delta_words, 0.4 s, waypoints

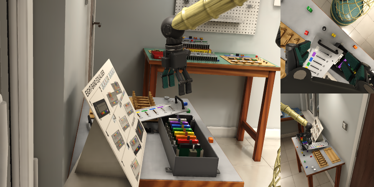R 164 373 1397, 16 99 5, 47 -3 -88, 100. Camera 517, 2 28 96, 100 -7 0

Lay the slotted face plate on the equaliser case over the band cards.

R right 1 down 11 away 8 tipaway 1 cw 14 tipright 3
